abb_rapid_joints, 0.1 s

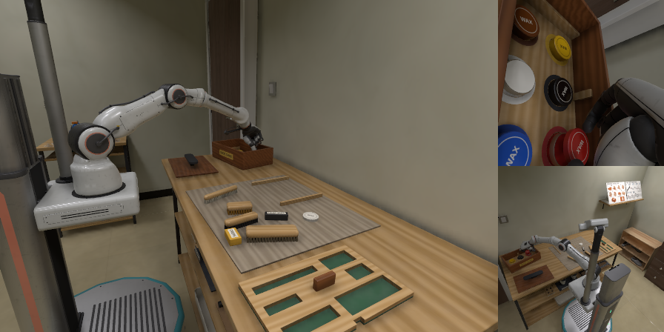R joints -23 60 50 8 32 -69, 872 359 62, 39 -20 -90, 45 89 -1, 28, tips 23 33 155, 23 100 157, 9 64 89, -14 61 80, -31 59 72. Torso joints 478. Base. Camera 200 -1002 440, 40 87 -29, 91 -41 1
MoveAbsJ [-22.8,59.7,50.3,7.6,31.8,-68.8], vmax, fine, tool0;
g_MoveTo 28.0;
Set_thumb [22.9,32.7,155.5];
Set_index [23.3,100.1,157.0];
Set_middle [8.9,64.0,89.3];
Set_ring [-14.2,60.9,79.6];
Set_little [-31.1,59.0,71.9];
Set_torso [477.6];
Set_base [0.0,0.0,0.0];

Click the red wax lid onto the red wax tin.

MoveAbsJ [-22.7,60.3,50.9,9.5,30.1,-69.8], vmax, fine, tool0;
g_MoveTo 13.1;
Set_thumb [24.0,45.1,152.2];
Set_index [24.8,88.7,153.3];
Set_middle [8.9,63.7,89.1];
Set_ring [-14.6,60.6,79.7];
Set_little [-30.4,58.7,72.4];
Set_base [0.0,0.2,0.0];
